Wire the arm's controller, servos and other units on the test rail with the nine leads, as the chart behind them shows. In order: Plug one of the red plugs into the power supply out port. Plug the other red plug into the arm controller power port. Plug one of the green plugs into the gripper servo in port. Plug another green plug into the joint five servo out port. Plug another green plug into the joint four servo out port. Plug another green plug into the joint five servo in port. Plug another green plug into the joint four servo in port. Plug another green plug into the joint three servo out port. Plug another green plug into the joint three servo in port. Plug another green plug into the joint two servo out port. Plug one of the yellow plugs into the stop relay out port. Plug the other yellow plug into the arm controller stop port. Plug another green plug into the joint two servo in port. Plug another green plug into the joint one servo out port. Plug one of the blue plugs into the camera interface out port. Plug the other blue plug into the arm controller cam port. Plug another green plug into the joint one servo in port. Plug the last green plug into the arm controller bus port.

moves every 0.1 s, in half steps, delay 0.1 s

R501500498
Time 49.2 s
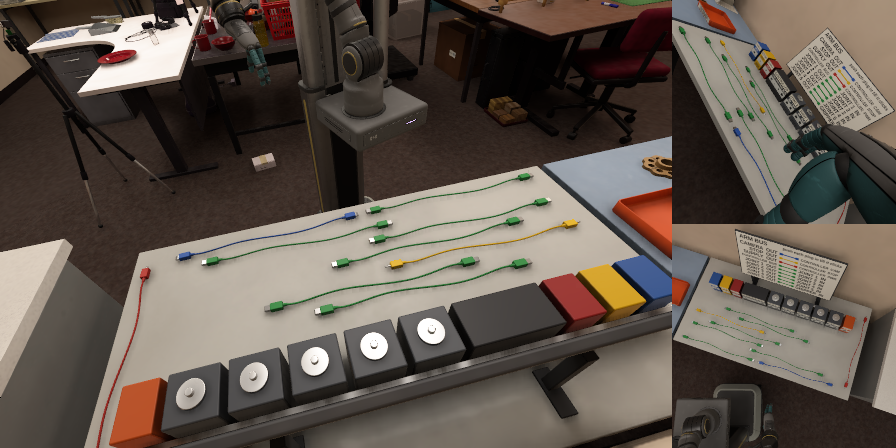C546 R445571448500600500552500414081t513490603i518589604m503590605e486529521

Rm500499500
Ri498500500m500484499
Ri496500500m500463488
Ri496500500m501453468
Ri497500500m502465463
Rm501485473
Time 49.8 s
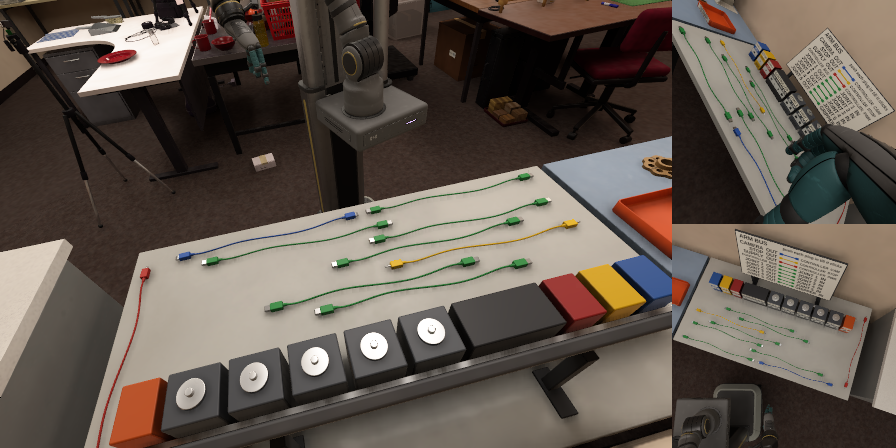C546 R445571448500600500552500414068t513490603i514589604m504552592e486529521

hold
Rm500499495
Rm500500496
R503498495
R508492486501500503500
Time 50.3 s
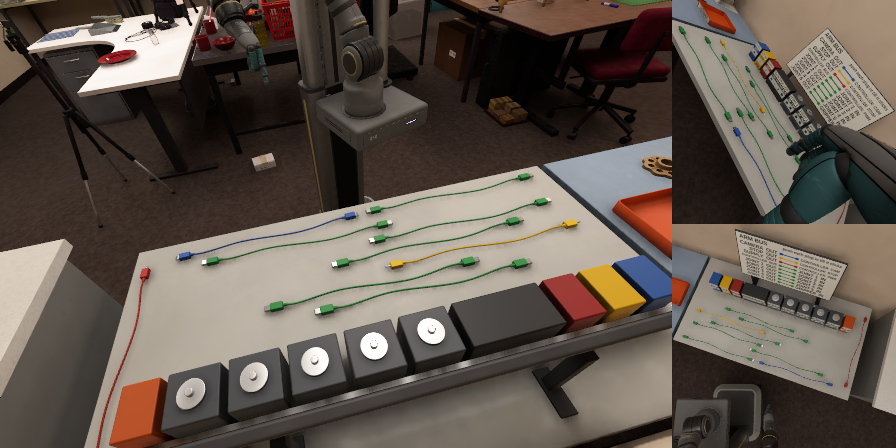C546 R445571448500600500552500414061t513489603i513589604m505537563e486529521

R519480472500502504500
R535468454499504509500e518490490
R555456437500506512500e524488487
R575448419499506513500e530484481
R599442403498506515500e539482475
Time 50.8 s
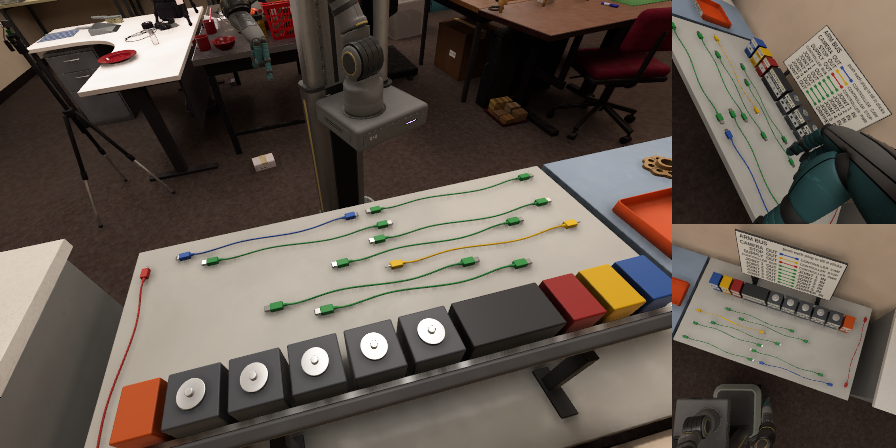C546 R451565440495600500550502413061t513489603i513589604m505537562e489527519

R623444390496504514500e545480469
R650452385494504513500e548482464
R673464383494502510500e550484460
R693480388e551488459
R708496398494500501500e550490456
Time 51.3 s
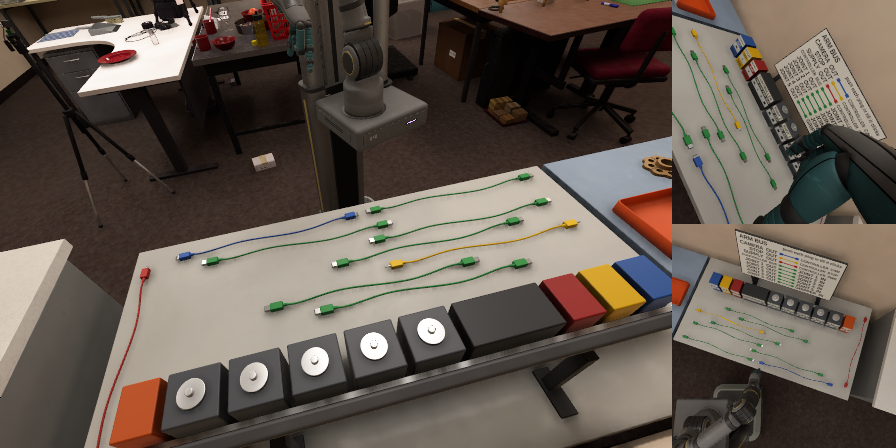C546 R479555417485599497547505412061t513489603i513589604m505537562e498523512

R717512410497498498500e549492455
R720526428498496492500e545496457
R716536447500494488500e541498457
R702542464500494484500e535500463
R681542480503494483500
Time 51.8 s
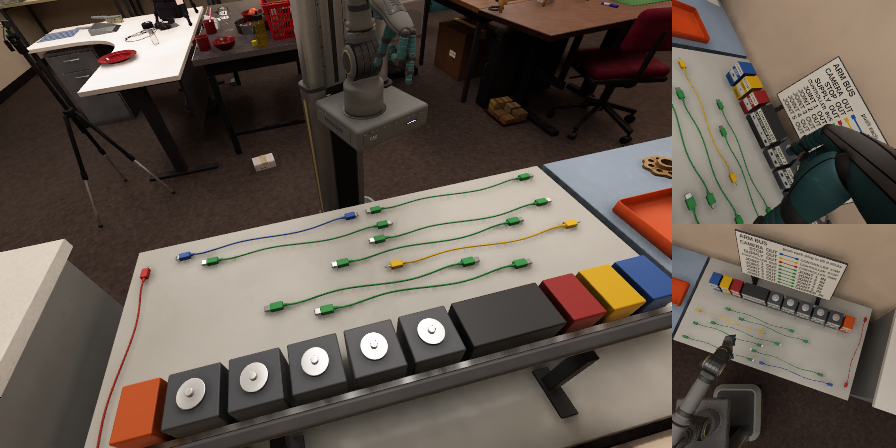C546 R524559401488599497548503413061t513489603i513589604m505537562e508522503

R657540493504494482500
R628534501505494484500
R595526506504496486500
R561516504
R531508503
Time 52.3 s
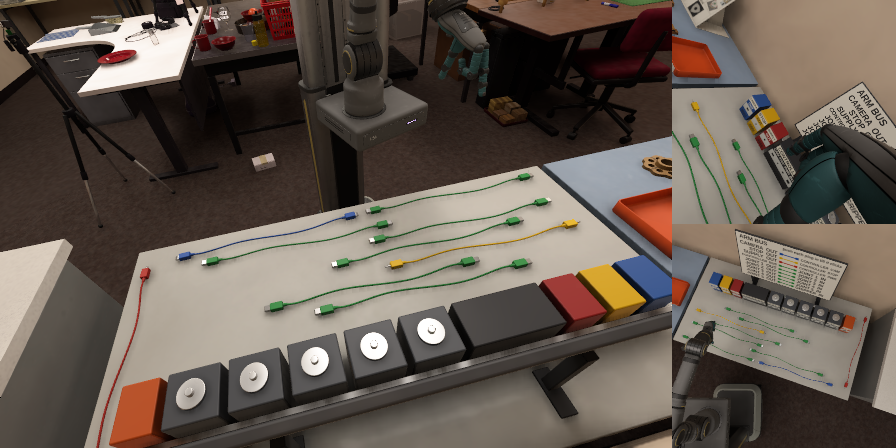C546 R553566401498600500552501414061t513489603i513589604m505537562e513522496

hold
R501500498501500498500
hold
hold
R498500499
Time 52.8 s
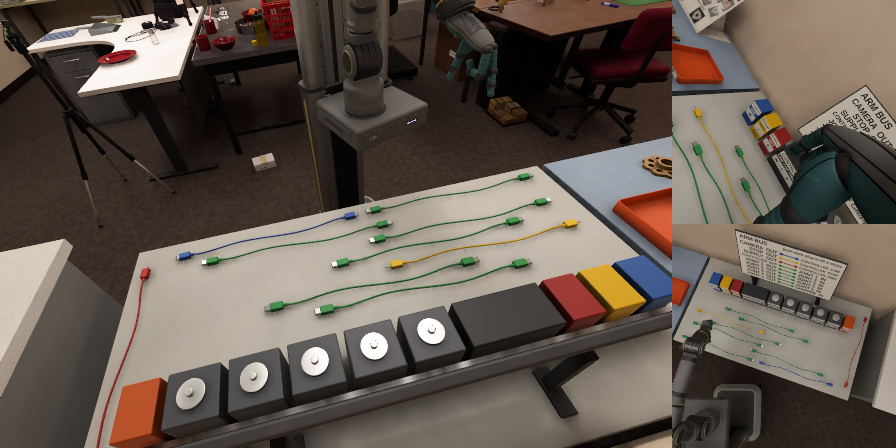C546 R556567401500600500552500414061t513489603i513589604m505537562e514522496

hold
hold
B500496499
B501489496
B502480492
B503472489
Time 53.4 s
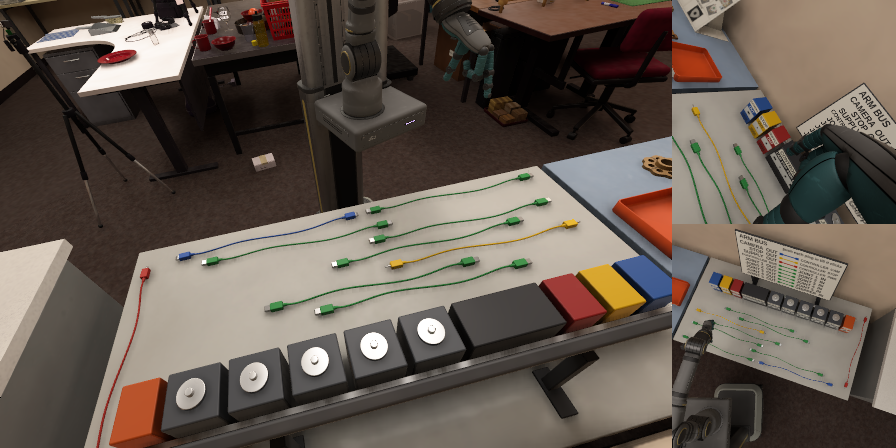C546 R553567399500600500551500414061t513489603i513589604m505537562e512522494

B504464486
B504456483
B505449480
B505443478
B505437476
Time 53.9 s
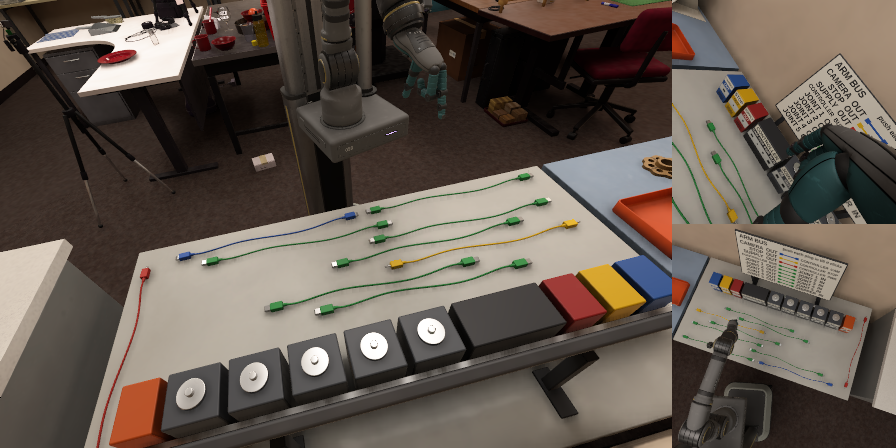C546 R528567383500600500546500411061t513489603i513589604m505537562e495522482

B506433475
B506430473
B506428472
B506427472
B506427472
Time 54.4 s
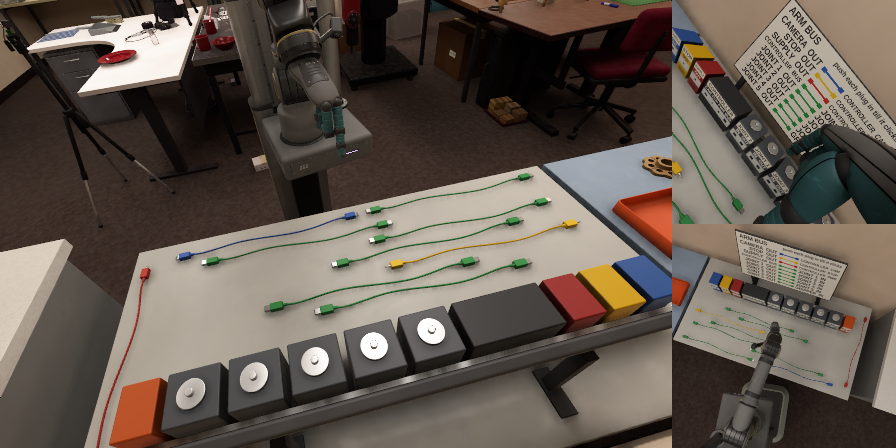C546 R485567361500600500537500407061t513489603i513589604m505537562e463522463

B506428472
B506430473
B506433475
B506437476
B505443478
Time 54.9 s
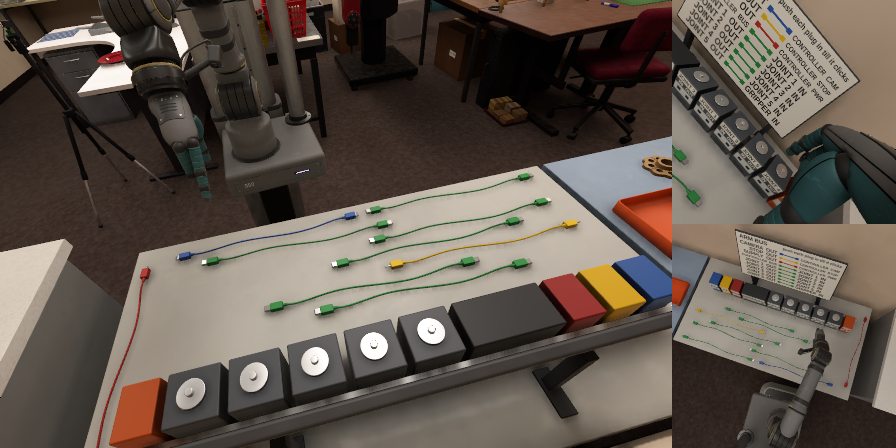C546 R440567343500600500528500404061t513489603i513589604m505537562e427522446

B504449480
B504456483
B504463486
B503471489
B502480492
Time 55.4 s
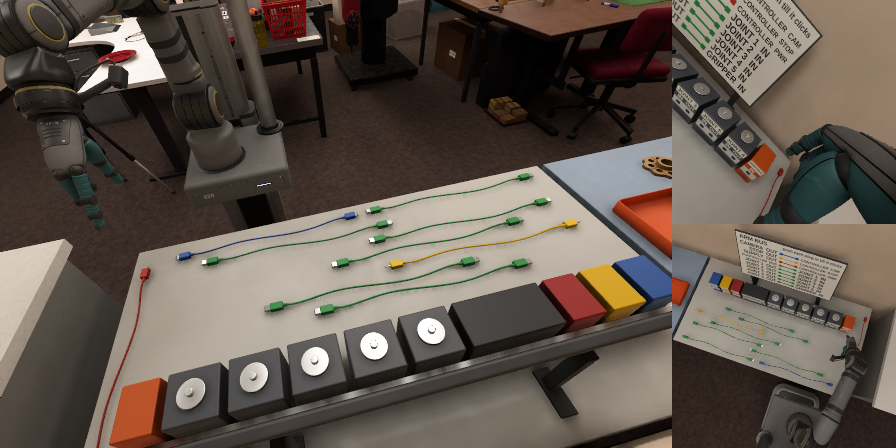C546 R409567333500600500522500402061t513489603i513589604m505537562e401522437

B501489496
hold
hold
hold
hold
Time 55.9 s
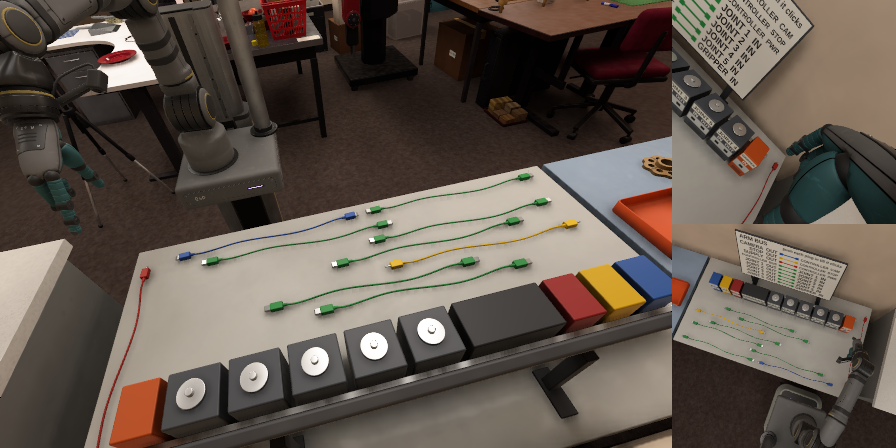C546 R404567332500600500521500402061t513489603i513589604m505537562e396522435

hold
R498502499
R500510500e500512500
R498524499e500526500
R500540500e500542500
R499554497e500550500
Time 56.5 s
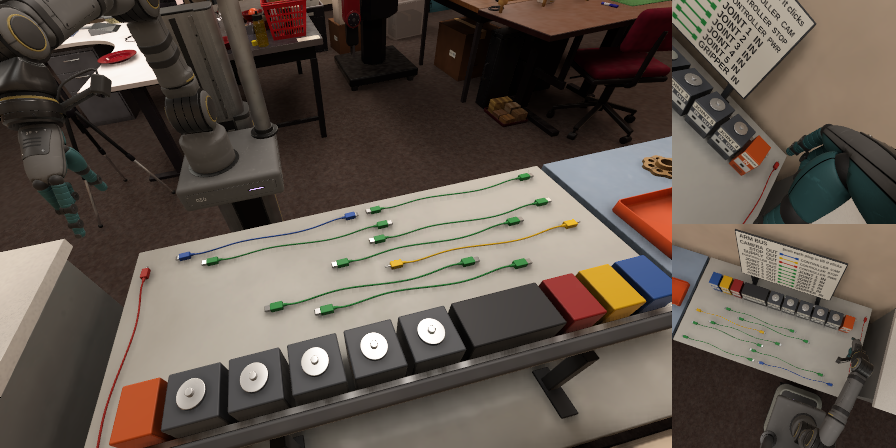C546 R404569332500600500521500402061t513489603i513589604m505537562e396524435

R499564497e500554500
R498566499e500554500
R500560500e500554500
R500554500e500554500
R500552500e500554500
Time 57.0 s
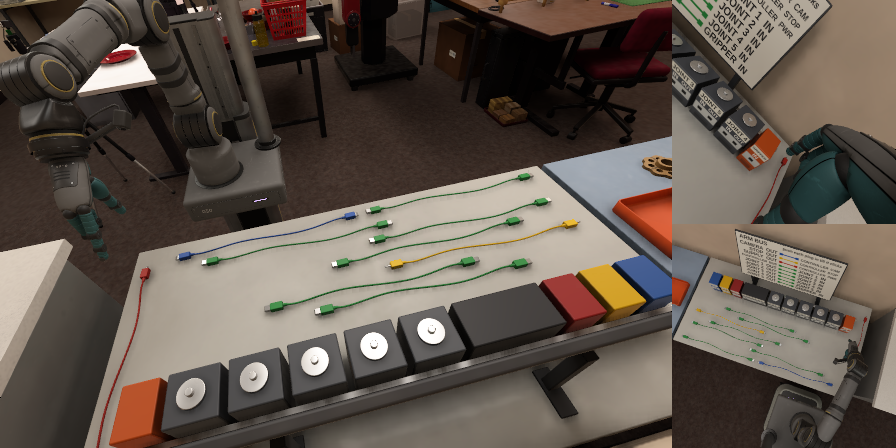C546 R404582332500600500521500402061t513489603i513589604m505537562e396535435

R498552499e500554500
R498552499e500554500
R498552499e500554500
R499552497e500554500
R501554498e500554500
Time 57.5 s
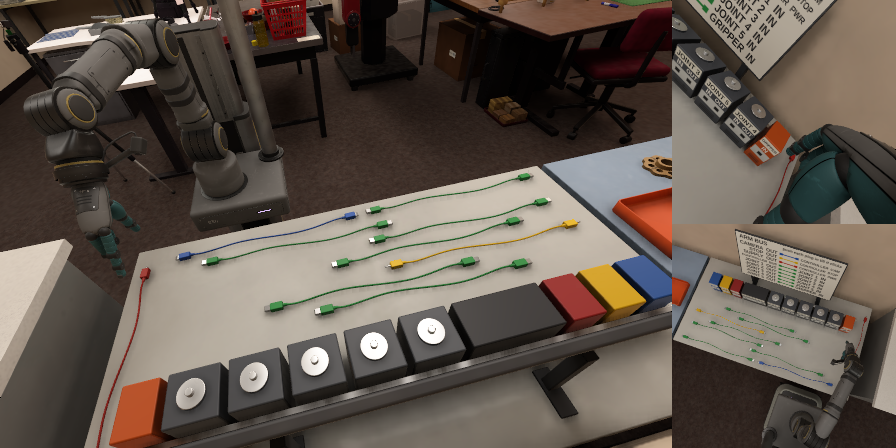C546 R404592332500600500521500402061t513489603i513589604m505537562e396546435

R500554500e500554500
R500548500e500554500
R500536500e500550500
R499522497e500534500
hold
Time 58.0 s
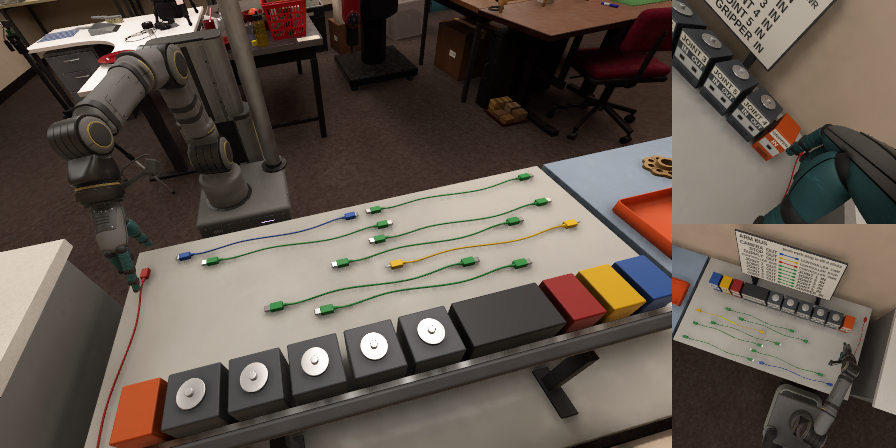C546 R404603332500600500521500402061t513489603i513589604m505537562e396558435

hold
hold
R481514512504472493500t500501500i500499500
R460526523507446485500t500507501i500494501
R437540534510424480500t500512501i500488501
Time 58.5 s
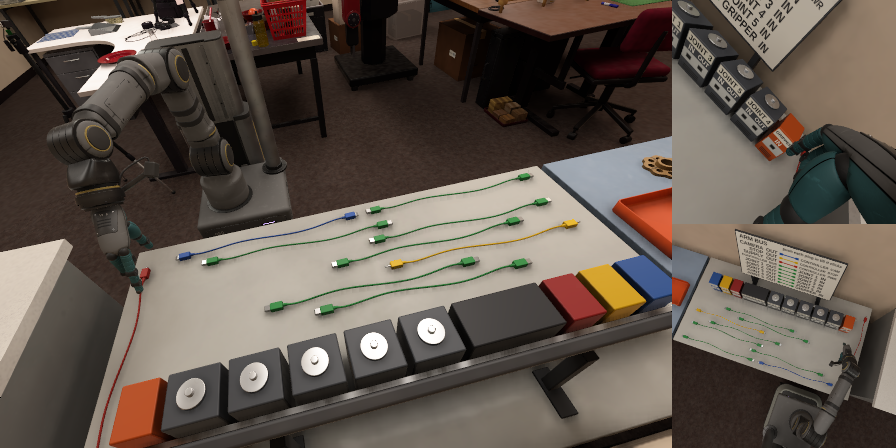C546 R403605333501600502528501404059t513490603i513588604m505537562e395560435

R425548538508418479500t500515501i500485501
R418552541511416478500t500513500i500487500
R416554545514416481500t500512500i500487500
R416556545518414483500t500513500i500488500
R416558545518414485500t500505500i500497500
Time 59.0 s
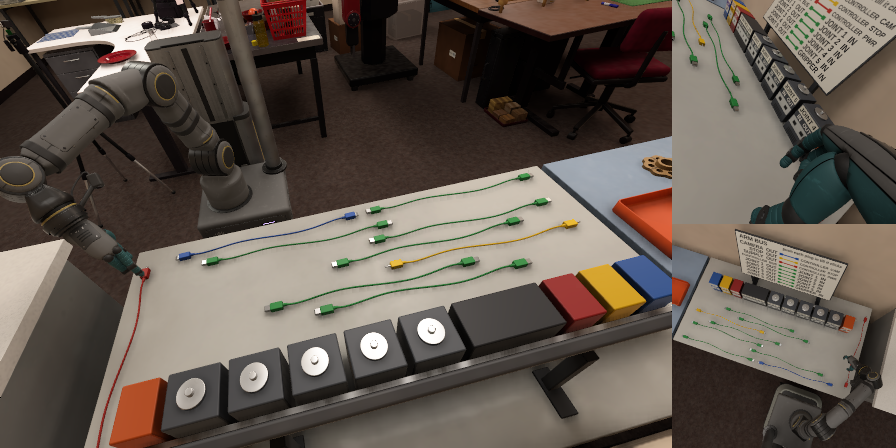C546 R388615342511598514577501436029t513510605i513567605m505537562e390562424

R419562544522414488500t501515498i501487498m500500498
R424568543522416490500t500501500i500496500m501500500
R434576539525416494500t500503500m500500501
R446582530524418499500t500507499i500493499m500500501
R466578521519432500500t501522494i502479493m500500497
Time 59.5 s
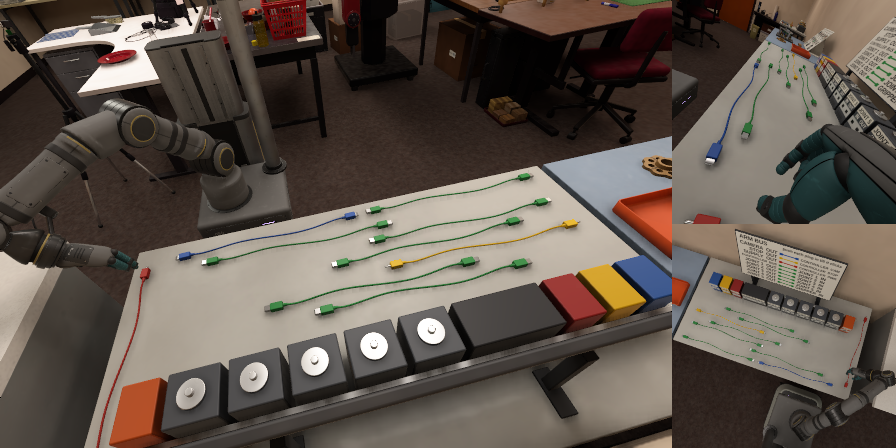C546 R372629351503594533600500491016t513519604i513559605m505537562e381574405

R482568510513452501500t500502500i500497500m500499500
R494544506509474501500t499492501i499509502m500500501
R499524502t499488503
R500508500502496501500
hold
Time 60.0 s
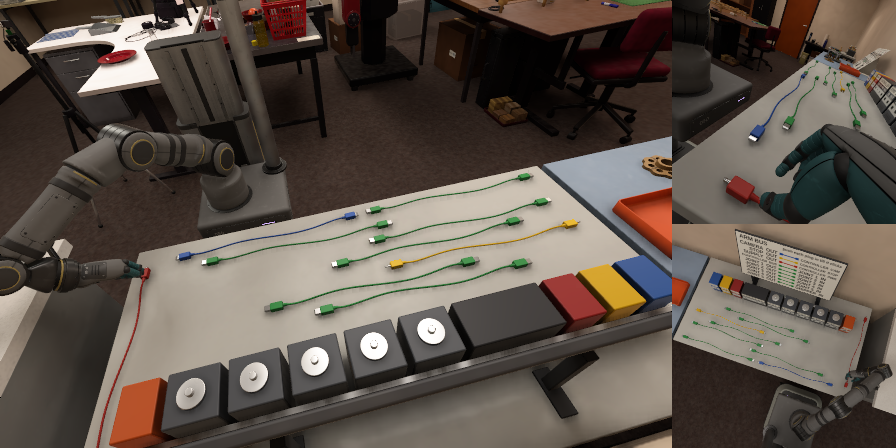C546 R368640353493591540598499519013t513521604i513557605m505537562e378584396

hold
R496512510
R495524520
R492536528
R494540529
R495536523499498502500
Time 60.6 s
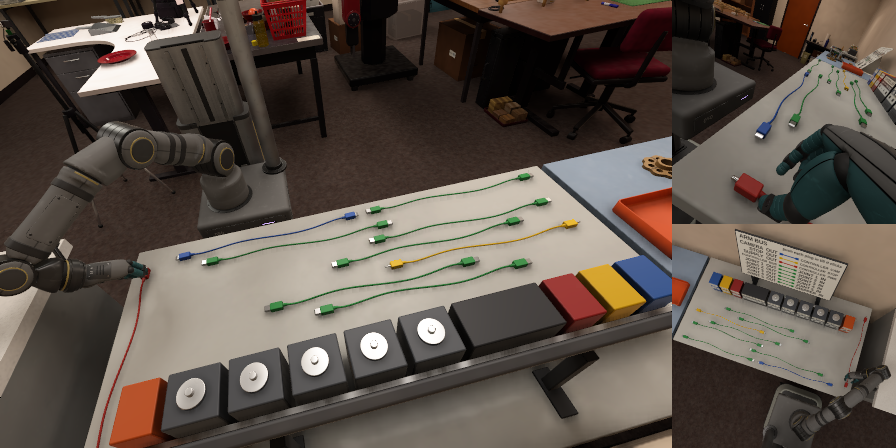C546 R367643356492591540598500519015t512520605i513558605m505537562e379582397

R497530517
R498518508
hold
R500502500
hold
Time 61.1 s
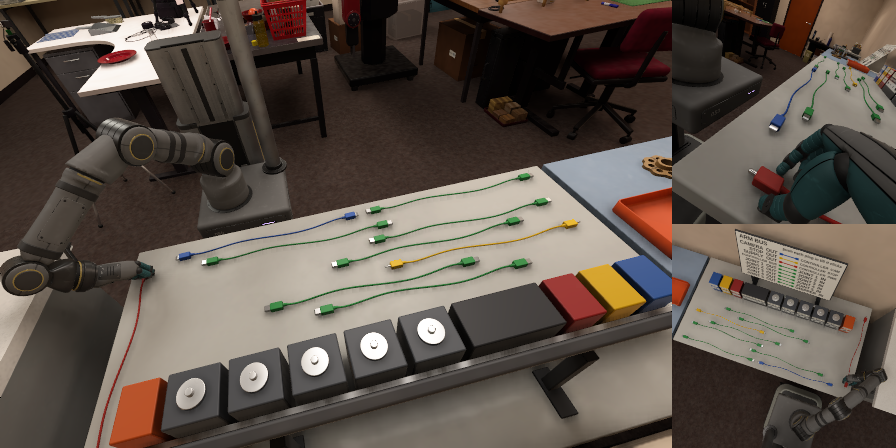C546 R367649359491591540598501520015t512520605i513558605m505537562e379581398

hold
R502502501t500507500i500496500
R503504499
Ri500496500
Rt500506499i500496500
Rt499506499i500496500
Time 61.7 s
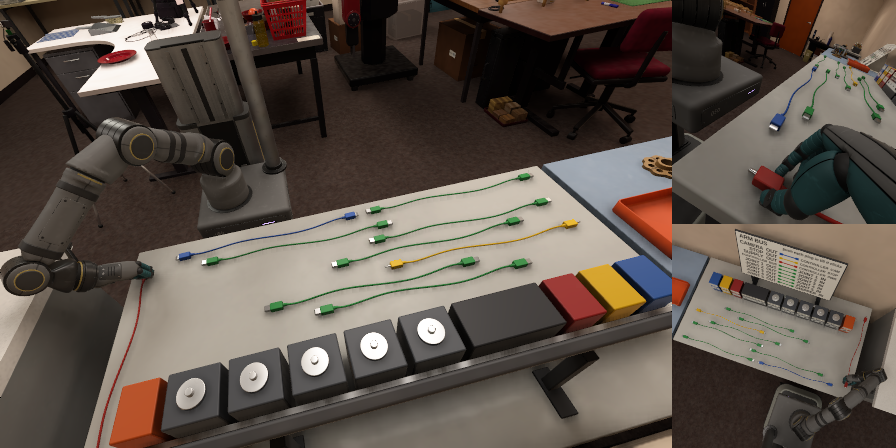C546 R367649359491591540598501520008t514525605i513554605m505537562e379581398

R500500500i500495500
R501480503501502498500t499503499i500497499
R501460503500510500500t500507498i501493498m500500498
R504446509500532500500t501509497i501491497m500500497
R506446513500556500500t501506498i501495498
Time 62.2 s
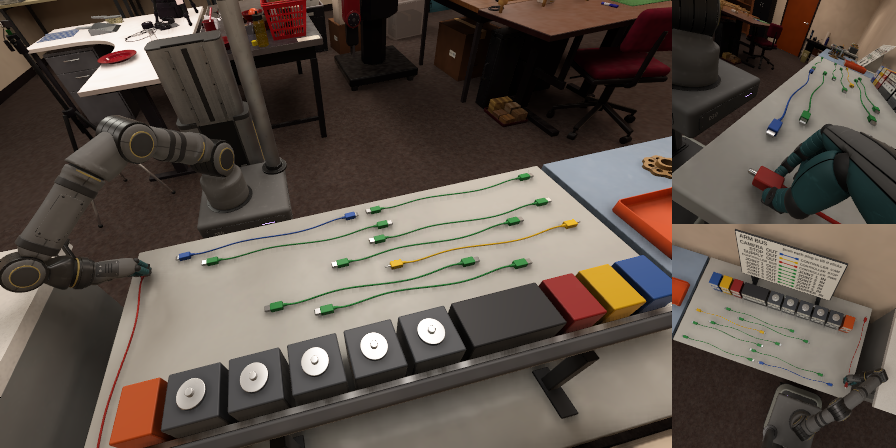C546 R367646359493591540599500517005t513527605i513552605m505537561e379580399

R510454522500574500500t501504499i501496499m500500497
R513460529499582497500
R519466535499584497500m500500497
R521472539501586498500t500505498i500495498
R523478542500586500500t501506498i501494498m500500498
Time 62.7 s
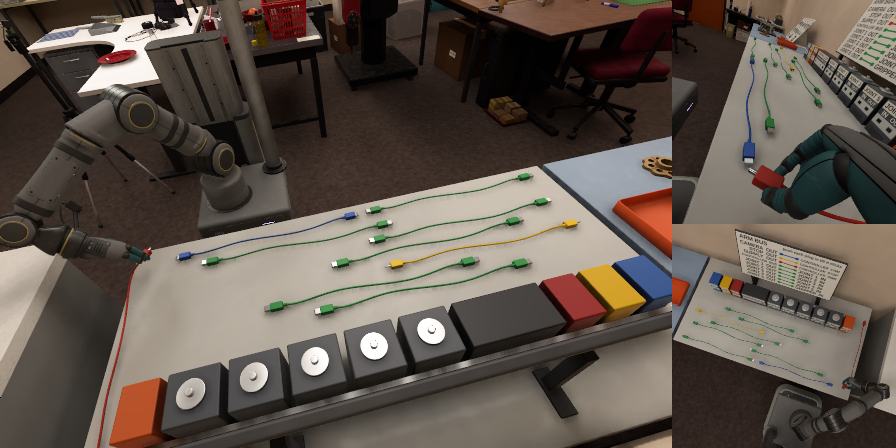C546 R371637365515591538593500464006t513527604i513553605m505537557e380570412

R523482542500580500500t501508498i501493498m500500498
R516488531500556500500t501509498i501492498m500500498
R508494517501530498500i501491497m500500498
Rt501509497i501490497m500501498
Rt501506498i501493498
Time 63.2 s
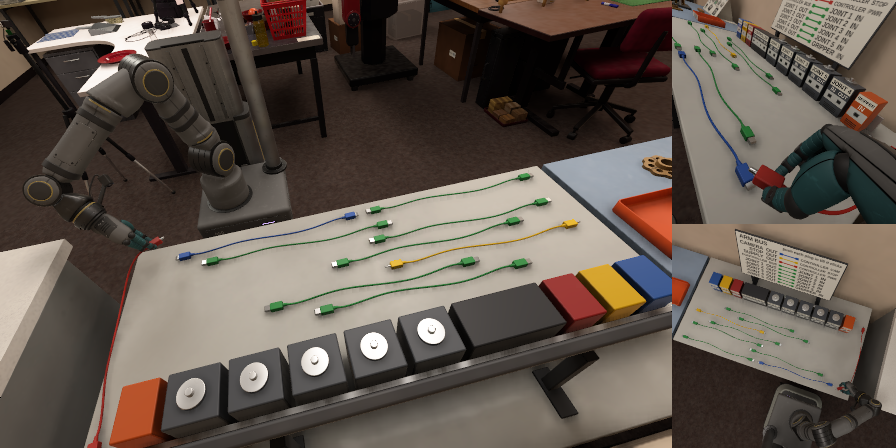C546 R375634371529591528569500428005t513528604i513552605m505537554e387561429

Rt501503499i501496499
R499500497m500499502
B500501500
Ri500496499 B500505500
B500511500
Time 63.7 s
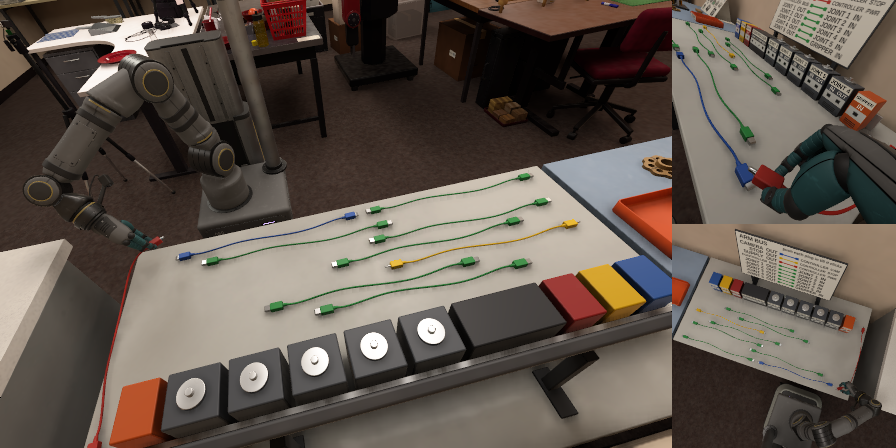C546 R375634371530591528569500428006t514527604i513553605m505537555e387561430

B500518500
B499525500
B499531501
B499536501
B499541501
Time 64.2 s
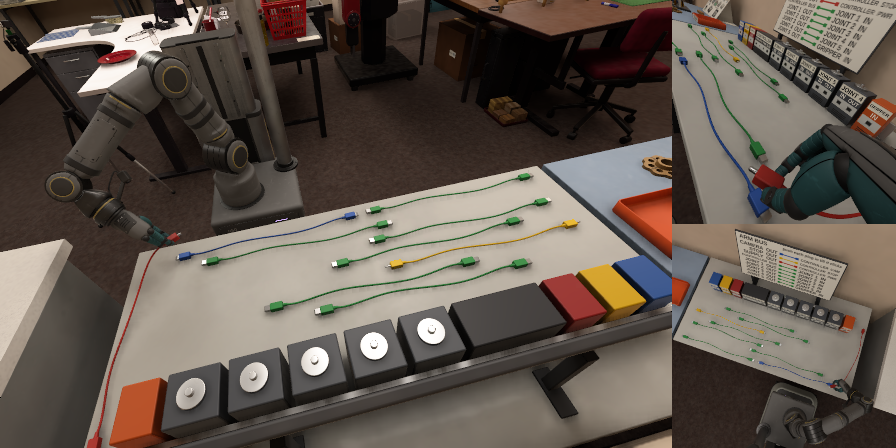C546 R386634374530591528569500428006t514527604i513553605m505537555e397561432

B499547500
B499552500
B499556501
B499560501
B498564501
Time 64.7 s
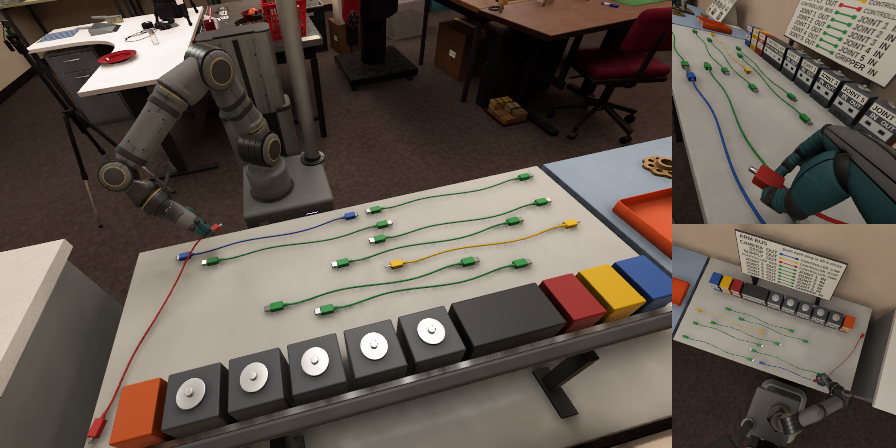C546 R412634380530591528569500428006t514527604i513553605m505537555e421561438

B498568501
B498571501
B499573501
B498574501
B498575501
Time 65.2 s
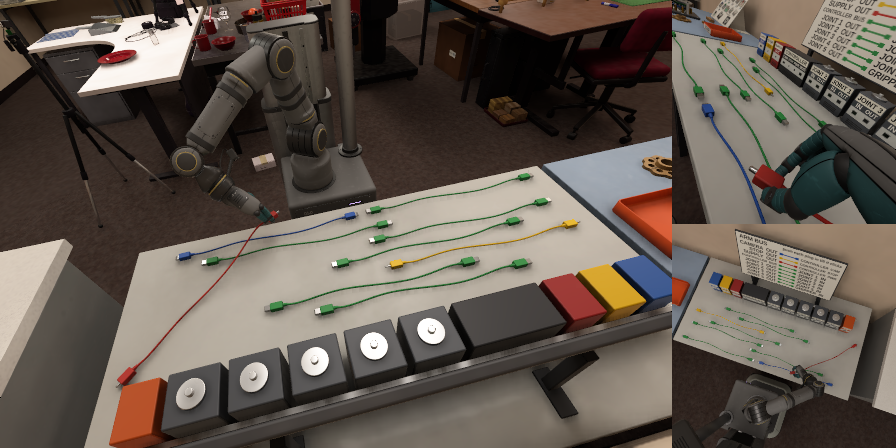C546 R448634388530591528570500428006t514527604i513553605m505537555e456561446

B498576501
B499577501
B499577501
B498576501
R500500500 B498574501
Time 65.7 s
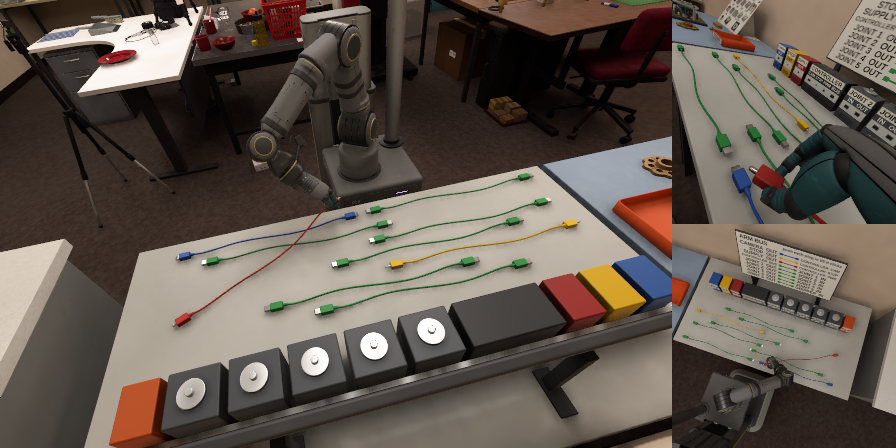C546 R487634398529591529570500428006t514527604i513553605m505537555e495561455

B498572501
B498570501
B498568501
B499564501
B499560501
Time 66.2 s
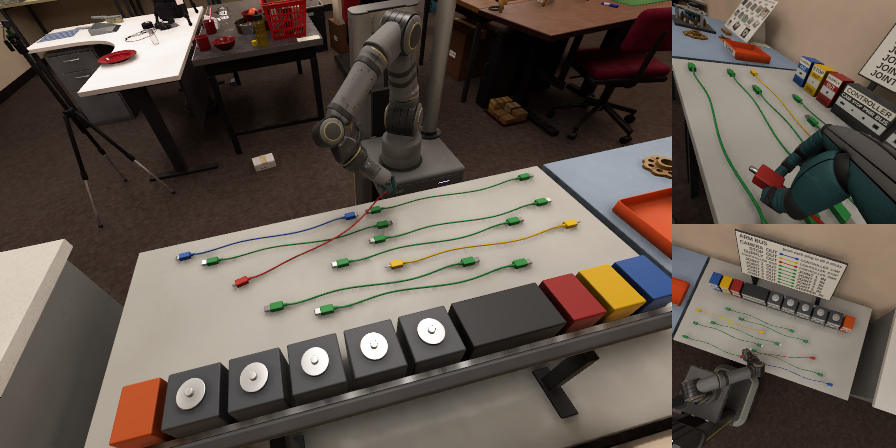C546 R520634406529591529570500429006t514527604i513553605m505537555e531561465

B499556501
B499551501
B499546501
B499541500
B499536500
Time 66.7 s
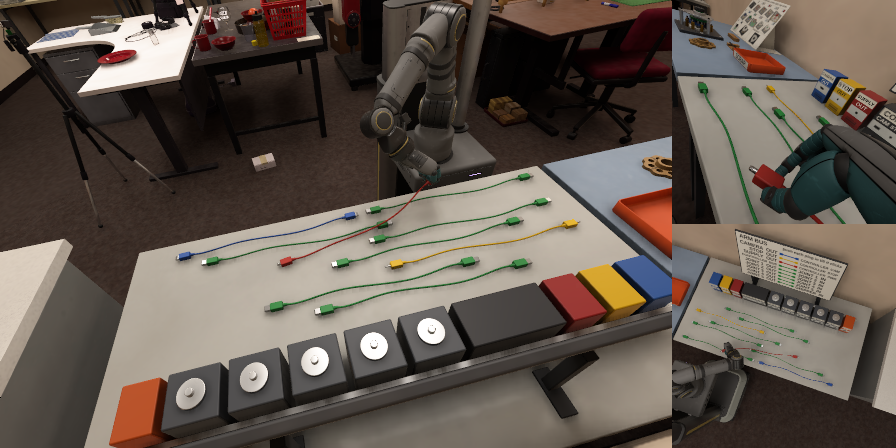C546 R550634413529591529570500429006t514527604i513553605m505537555e559561471

B499530500
B499524501
B500517501
B500511500
hold
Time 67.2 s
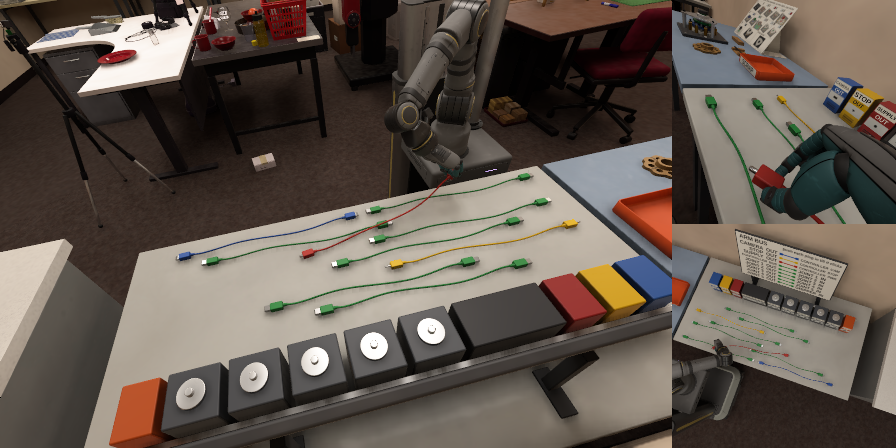C546 R563634417529591529570500429006t514527604i513553605m505537555e573561475

hold
hold
hold
Rt499504499m500500501
hold
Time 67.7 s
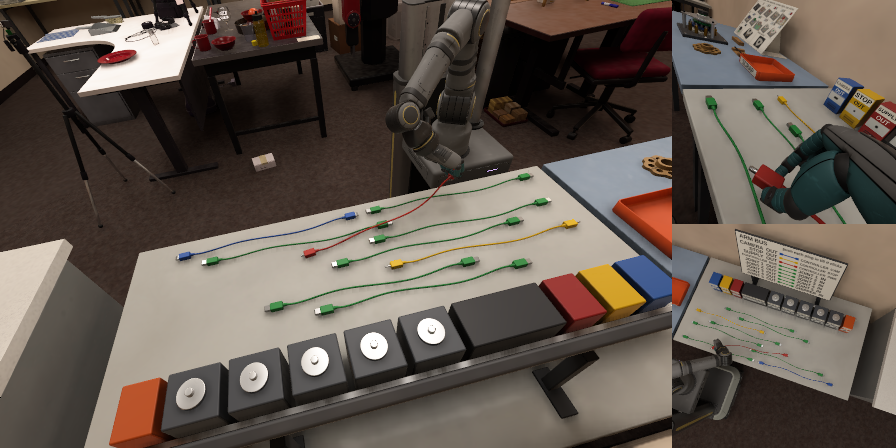C546 R563634417529591529570500429006t514527604i513553605m505537555e574561475

hold
R508498472
R516496444500504500500
R521496419500528500500
R523494409500554500500
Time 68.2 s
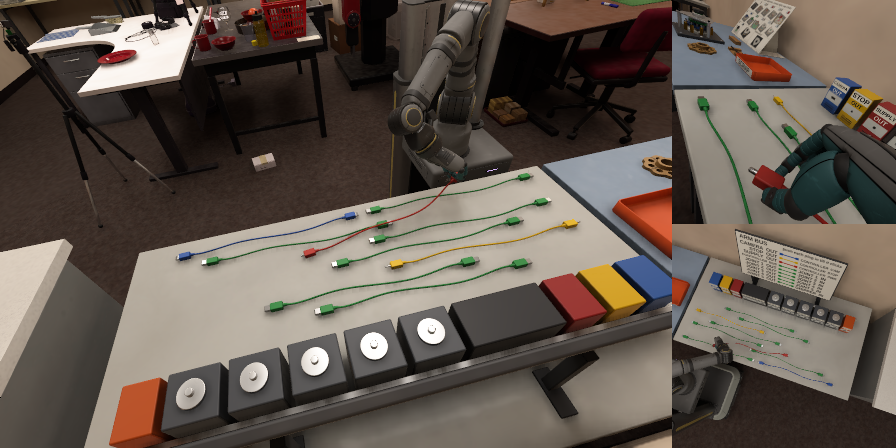C546 R564634413529591529570500429006t513527604i513553605m505537556e574562473

R522494406500576500500t501505499i501494498
R524492404500584500500t501506499i501493498
R524492404500586500500t501507498i501492498m500501499
R525492405497588501500t500509498m500501498
R525494405497588501500t501510497i502491497
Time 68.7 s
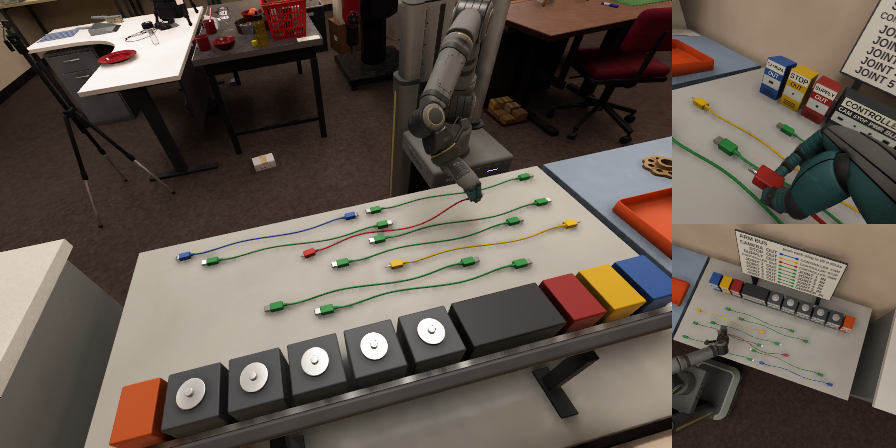C546 R570633391540591511524501403005t513527604i513552605m505537555e576561474

R527494406499588502500i502490497m500500498
R527494406499586502500
R527492406499586502500
R527492406497584501500
R529494407496580500500e559516449
